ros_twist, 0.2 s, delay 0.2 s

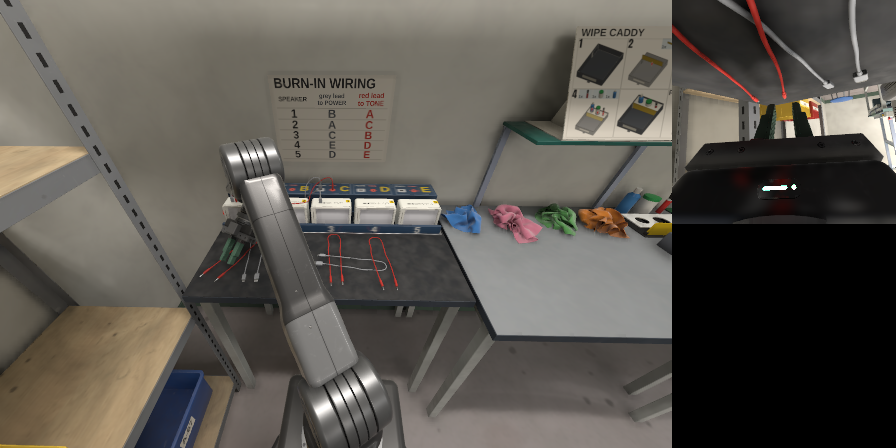R 461 378 42, -71 34 -61, -43 -90 0, 23. Base. Head 3 38. Camera -81 6 623, 79 4 -62, 5 -100 0

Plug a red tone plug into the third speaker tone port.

twist: {linear: {x: -0.040, y: 0.015, z: -0.051}, angular: {x: 0.00, y: 0.00, z: 0.00}}
gripper: {position: 0.023}
cmd_vel: {linear: {x: 0.000, y: 0.000}, angular: {z: 0.00}}
head: {pan: 0.00, tilt: 0.00}
